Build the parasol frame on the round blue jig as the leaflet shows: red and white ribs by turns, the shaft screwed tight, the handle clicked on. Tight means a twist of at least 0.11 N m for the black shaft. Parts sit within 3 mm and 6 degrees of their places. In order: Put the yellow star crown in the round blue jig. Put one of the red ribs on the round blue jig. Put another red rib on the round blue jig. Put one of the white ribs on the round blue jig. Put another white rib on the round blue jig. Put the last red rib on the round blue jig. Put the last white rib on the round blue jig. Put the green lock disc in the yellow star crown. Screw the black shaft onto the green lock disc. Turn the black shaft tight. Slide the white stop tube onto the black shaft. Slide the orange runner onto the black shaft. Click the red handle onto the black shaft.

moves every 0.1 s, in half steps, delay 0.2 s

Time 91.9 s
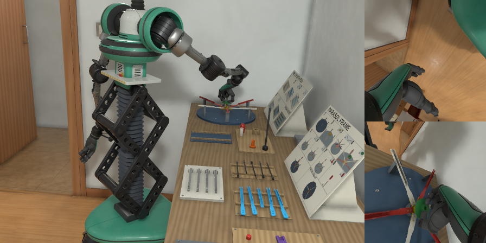C520 R571653760517598513424505564010t517527607i518560608m507544568r490542560l479540554e539587673 L363741743441552439500424435096t515512623i521394624m504394625r487393622l472396602e391613742

R500514500
R500516500
R500516500
R499514498
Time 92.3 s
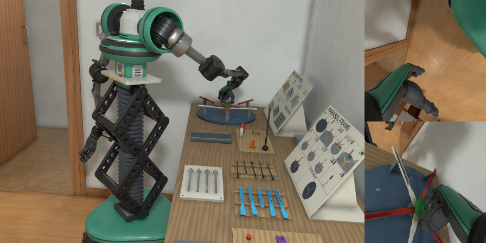C520 R571655760517598513424505564010t517527607i518560608m507544568r490542560l479540554e538588674 L363741743441552439500424435096t515512623i521394624m504394625r487393622l472396602e391613742

R499510498
R500506500
hold
hold
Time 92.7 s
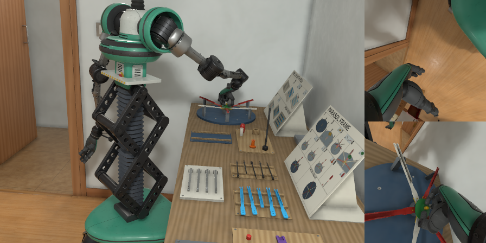C520 R571658760517598513424505564010t517527607i518560608m507544568r490542560l479540554e538588676 L363741743441552439500424435096t515512623i521394624m504394625r487393622l472396602e391613742

Ri500497499
Ri500499500
Rt500499500i500501500
Rt500498500i500501500
Rt500497500i500502500
Rt500497500i500503500
Rt499495500i499508500m500500501r500500501l500500501
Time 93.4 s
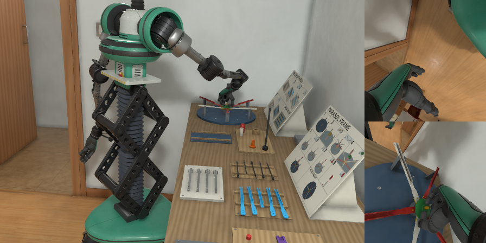C520 R571658760517598513424505564011t517526607i518561608m507544568r490542560l479540554e537588676 L363741743441552439500424435096t515512623i521394624m504394625r487393622l472396602e391613742

Rt499498500i498511500m500500503r500500502l500500502
Rt500501500i499510500m500499505l501499503
Ri499507500r500500502l501499503
R498498501m500500503r500500502
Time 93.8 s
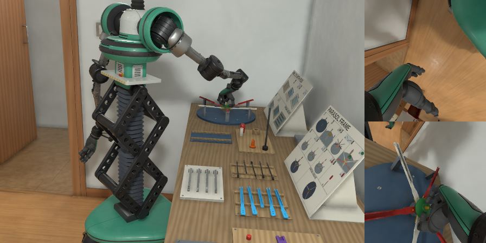C520 R571658760517598513424505564019t516522607i517568607m507544569r490542561l478540555e537588676 L363741743441552439500424435096t515512623i521394624m504394625r487393622l472396602e391613742

R500482500r500500502l500500502e509492491
R500464500i500499501r500500502
R502452499i500496501
R500456500r500499501
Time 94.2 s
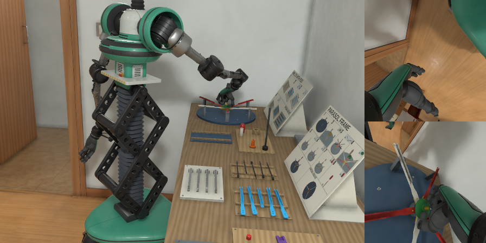C520 R570657760517598513424505564020t517524607i516574607m507544574r490542564l479539558e538588675 L362741743441552439500424435096t515512623i521394624m504394625r487393622l472396602e391613742

R500470500
Rr500499501
hold
hold
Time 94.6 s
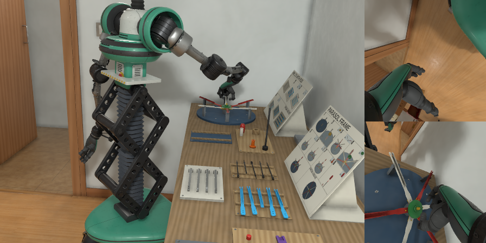C520 R570649760517598513423505564018t517524607i517571608m507544574r490541565l479539559e540586672 L363741743441552439500424435096t515512623i521394624m504394625r487393622l472396602e392613742

hold
Rt500498503i499503505
Rt501489513i498514514
Rt502476517i498527516
Rt498469512i500529509
Rt498476504
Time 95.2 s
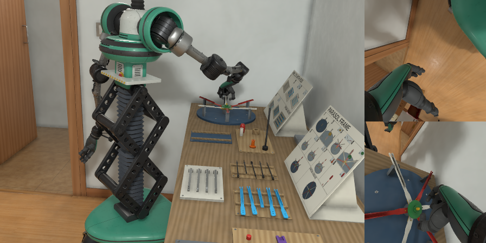C520 R570649760517598513423505564024t517521612i515576615m507544574r490540566l479539559e540586672 L363741743441552439500424435096t515512623i521394624m504394625r487393622l472396602e392613742

Rt498488499i501507498
Rt499496499
hold
Ri500501500
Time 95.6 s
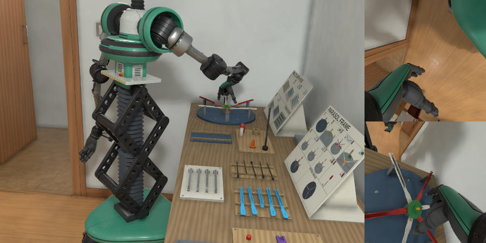C520 R570649760517598513423505564070t516489624i515604624m507544574r490540566l479539559e540586672 L363741743441552439500424435096t515512623i521394624m504394625r487393622l472396602e392613742

R511488499498502501500t500505501i500488502
R530468499499508503500t500511501i500482502
R551448486497516503500t500512501i500484501
R567438463494522507500t500512500i500487500
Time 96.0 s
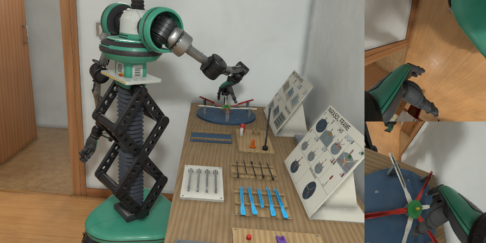C520 R571648760517598512424505565069t515490624i515603624m507544574r490540566l479539559e541585672 L362741743441552439500424435096t515512623i521394624m504394625r487393622l472396602e392613742

R576436436493528508500t500511500i500487500
R576444417492534510500t500511500i500488500
R570456402491538513500t500512500i500490500
R564466394491542515500t500510500i500495500e519484425
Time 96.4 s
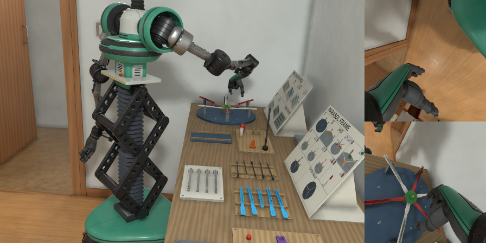C520 R584636752514599507434504575042t515505625i515581625m507544574r490540566l479539559e545580668 L362741743441552439500424435096t515512623i521394624m504394625r487393622l472396602e392613742

R559474389493544514500t500510500i500497500e514486419
R556480386494546516500t500499500i500498500e505488421
R552484384495548518500t500503499i500492499m500500498r500500498l500500499
R549488381496548520500t500503500i500499500m499500500r500499500l501500500
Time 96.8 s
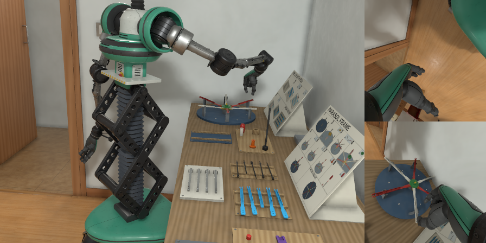C520 R598628730504600498460503591025t515518625i515572625m507544574r490540566l479539559e549577653 L362741743441552439500424435096t515512623i521394624m504394625r487393622l472396602e392613742

R545494378498550519500t500505500i500498500r500499500
R542498375499550518500t500508499i500496499m500500498r500501498l500501498
R539502374502550519500t500501500i500502500m500500501r500501500l500500501
R535506374503552521500l500500501
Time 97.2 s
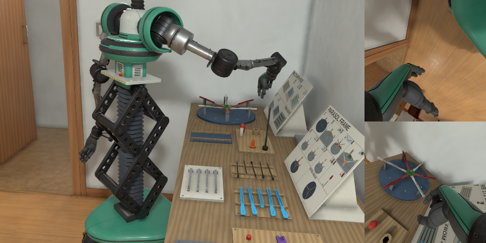C520 R608625704489599497495502600020t515522624i515569625m506544573r490540566l479539559e548575637 L362741743441552439500424435096t515512623i521394624m504394625r487393622l472396602e392613743

R531512371505552520500
R527516371506550517500r500500501e480484441
R522520371507548516500
R518526371508546514500
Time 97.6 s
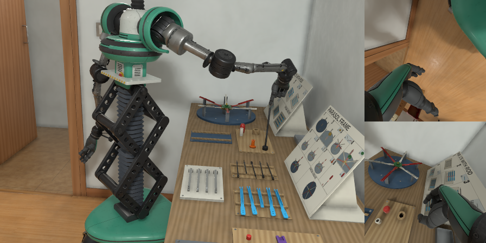C520 R615626677475597507532502595019t515523624i516570625m506544574r490541566l479539560e544573623 L363741743441552439500424435096t515512623i521394624m504394625r487393622l472396602e392613743

R510536372510544513500
R501544377512542512500
R491554383511538510500
R477568392509536509500
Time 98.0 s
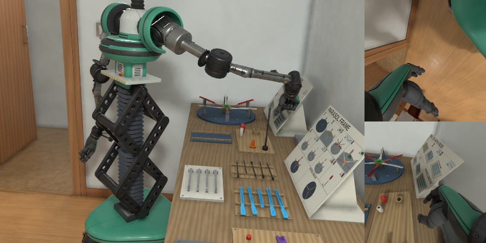C520 R618632650470592523562501578019t515523624i516570625m506544574r490540566l479539560e539571613 L362741743441552439500424435096t515512623i521394624m504394625r487393622l472396602e392613743

R463578414508532507500
R451582441507526506500
R449572475506518504500
R454554506503512503500e460508465
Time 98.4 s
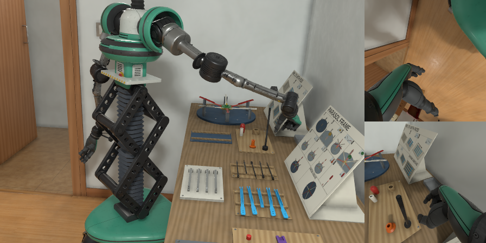C520 R614646628472588539581500559019t515523624i516570625m506544574r490540566l479539560e533575608 L363741743441552439500424435096t515512623i521394624m504394625r487393622l472396602e392613743

R462536528
R469524538
R479514531
R491506515
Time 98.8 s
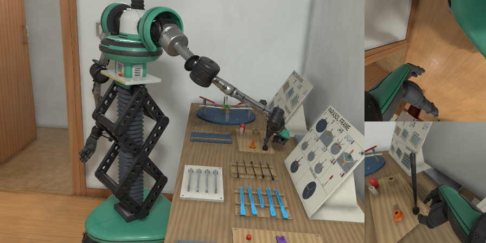C520 R604658628474586544586501551019t515523624i516570625m506544574r490540566l479539560e525578602 L363741743441552439500424435096t515512623i521394624m504394625r487393622l472396602e392613742

hold
hold
R498500501
hold
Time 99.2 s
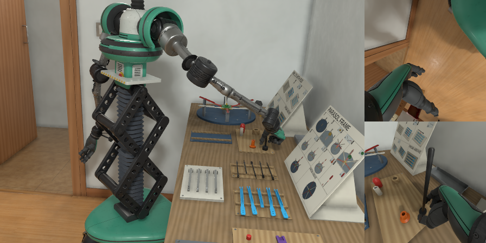C520 R602660632474586544586501550019t515523624i516570625m506544574r490540566l479539560e523578600 L362741743441552439500424435096t515512623i521394624m504394625r487393622l472396602e392613742

hold
R503512501
R503526501
R501532502
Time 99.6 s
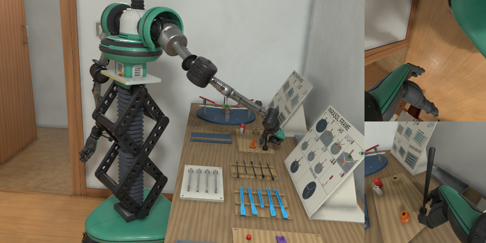C520 R602660632474586544586500551019t515523624i516570625m506544574r490540566l479539560e523578600 L362741743441552439500424435096t515512623i521394624m504394625r487393622l472396602e392613742

R500528500
R500514500
R500504500
hold
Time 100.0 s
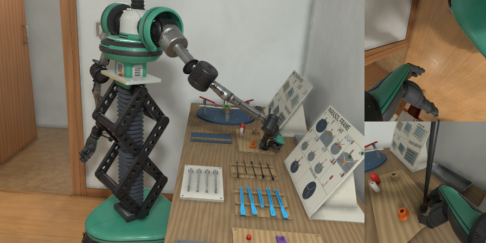C520 R602666632474586544586500551019t515523624i516570625m506544574r490540566l479539560e524583605 L363741743441552439500424435096t515512623i521394624m504394625r487393622l472396602e392613742

hold
Rt500505500i500496500
R500502500
R500500500t499505500i499496500
Rt499504500i499496500
Rt500504500i500496500
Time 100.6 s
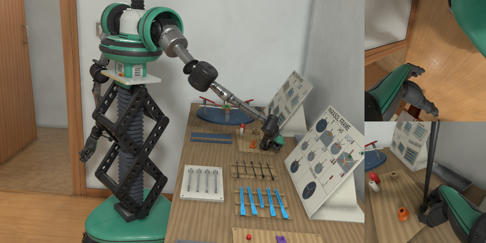C520 R602666632474586544586500551015t515526624i516568625m506544574r490540566l479539560e524583605 L363741743441552439500424435096t515512623i521394624m504394625r487393622l472396602e392613742

R500500500t500504500i500495500
Rt501506498i501493498
R501496502t502519493i503481493m500500497r500500497l500500498
R505476502t504531486i506470486
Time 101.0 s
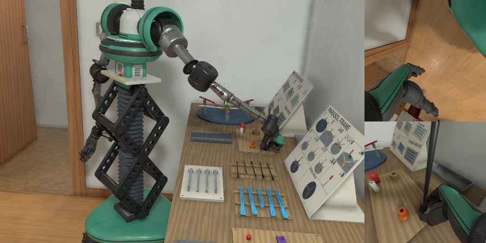C520 R602666632474586544586500551010t515529625i515565626m506544574r490540566l479539560e524583605 L363741743441552439500424435096t515512623i521394624m504394625r487393622l472396602e392613742

R515452509t504533485i506469485m500500497r500500497l501500497
R528434531500502500500i506469485m500500497r500500497
R538428560500504500500m500500497r500500497l501501497e515456484
R536432585500506500500t504532486i506468485m500500497r500500497e519456489
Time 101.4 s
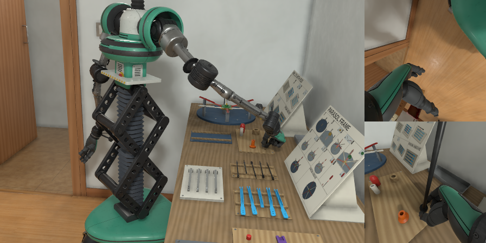C520 R603661633474586544586500551007t515531624i515563625m506544571r490540563l479539557e524580603 L363741743441552439500424435096t515512623i521394624m504394625r487393622l472396602e392613742

R525440603500508500500m500500497r500500497l500500498
R511454616500508500500m500500497l500500498
R502460620502508499500m500500497r500501497l500500498
R494470622502510499500
